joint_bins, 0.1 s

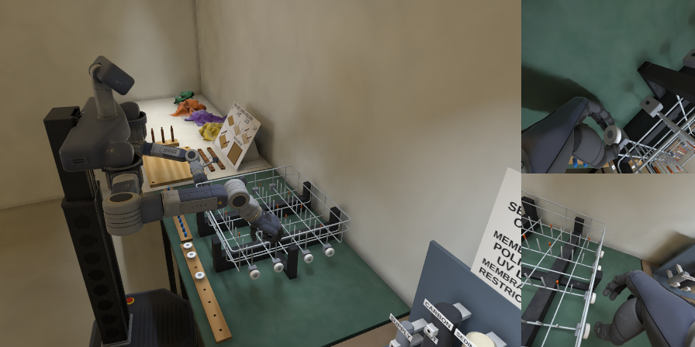R joints 81 99 -92 86 105 -57 13, 502 -411 222, -9 22 -97, 99 -9 -12, 46, tips 15 17 124, 24 77 126, 6 77 125, -10 40 66, -21 39 60. L joints 92 51 -112 104 96 -57 95, 380 119 71, 10 -99 -3, -17 -5 98, 29, tips 15 -24 124, 24 -69 125, 6 -68 125, -10 -42 56, -22 -42 51. Torso joints 574. Base. Camera 264 -1349 986, 21 85 -48, 97 -23 0

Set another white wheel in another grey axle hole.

128 128 128 128 128 128 128 122 128 128 128 128 128 128 128 128 128 128 128 128 128 128 128 128 128 128 128 128 128 128 89 128 129 128 128 126 128 128 126 128 128 128 128 128 128 128 128 128 128 128
